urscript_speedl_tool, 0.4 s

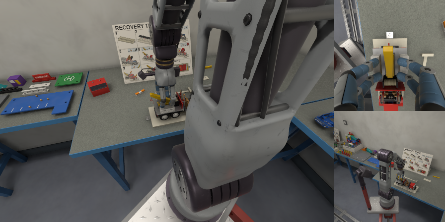R -8 374 412, -1 100 -3, -26 3 97, 39, tips 18 -30 145, 18 25 144, -18 25 144, -18 -25 144. Base. Camera 1272, 0 73 68, 100 0 0

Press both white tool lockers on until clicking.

speedl(in_tool([0.000, -0.001, -0.034, 0.00, 0.00, 0.00]), a=5)
rq_move(76)
set_thumb([0.000, -0.020, 0.000])
set_index([0.000, 0.027, -0.002])
set_middle([0.000, 0.029, -0.005])
set_ring([0.000, -0.024, -0.001])
set_base([0.000, 0.000, 0.000])
